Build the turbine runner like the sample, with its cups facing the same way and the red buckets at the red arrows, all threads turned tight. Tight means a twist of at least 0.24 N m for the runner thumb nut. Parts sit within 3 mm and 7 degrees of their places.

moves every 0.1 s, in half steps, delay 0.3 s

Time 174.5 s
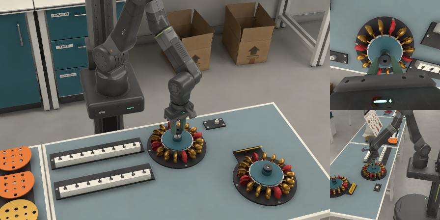C541 R521811581500600500420500440034e486683632

R497506501
R499506502
R499508502
R497508501
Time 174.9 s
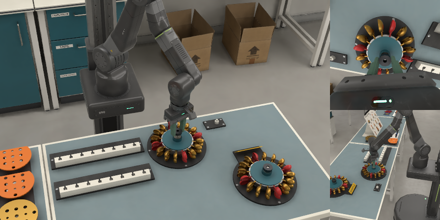C541 R521812581500600500420500440034e487684631

R497506501
hold
hold
R497500501500522500500
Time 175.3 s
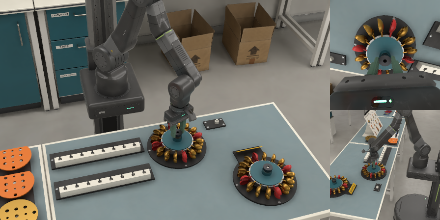C541 R521814581500600500420500440034e488685631

R497500501500548500500
R497500501500578500500
R497500501500600500500
R497500501500610500500
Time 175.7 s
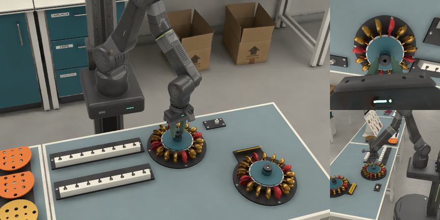C541 R521814581500600500414500449033e488685631

R497500501500614500500
R498500499500616500500
R498500499500614500500
R498500499500614500500
